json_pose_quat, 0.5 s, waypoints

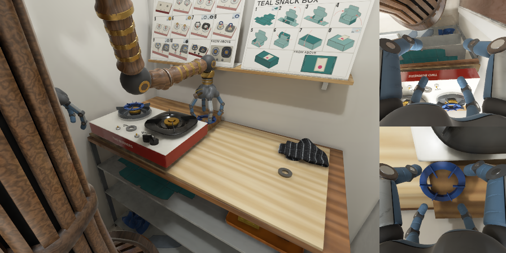R 627 -444 913, 3 -1 -100, 96 27 3, 123, tips 0 -71 179, 71 0 179, 0 71 179, -72 0 179. L 269 139 983, 12 -8 -99, -22 97 -10, 120, tips 0 70 179, 69 0 179, 0 -69 179, -69 0 179. Base. Camera -374 -473 1362, 88 11 -47, 12 -99 -1
{"right": {"position": [0.627, -0.444, 0.913], "rotation": [0.018, 0.603, 0.797, 0.004], "gripper": 0.123, "thumb": [0.000, -0.071, 0.179], "index": [0.071, 0.000, 0.179], "middle": [0.000, 0.071, 0.179], "ring": [-0.072, 0.000, 0.179]}, "left": {"position": [0.269, 0.139, 0.983], "rotation": [0.056, -0.111, 0.991, -0.044], "gripper": 0.120, "thumb": [0.000, 0.070, 0.179], "index": [0.069, 0.000, 0.179], "middle": [0.000, -0.069, 0.179], "ring": [-0.069, 0.000, 0.179]}, "base": [0.000, 0.000, 0.000]}

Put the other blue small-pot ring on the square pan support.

{"right": {"position": [0.627, -0.445, 0.891], "rotation": [0.018, 0.603, 0.797, 0.005], "index": [0.072, 0.000, 0.179], "middle": [-0.001, 0.071, 0.179]}, "left": {"position": [0.268, 0.139, 0.983], "middle": [0.000, -0.070, 0.179], "ring": [-0.070, 0.000, 0.179]}, "base": [0.000, 0.000, 0.001]}
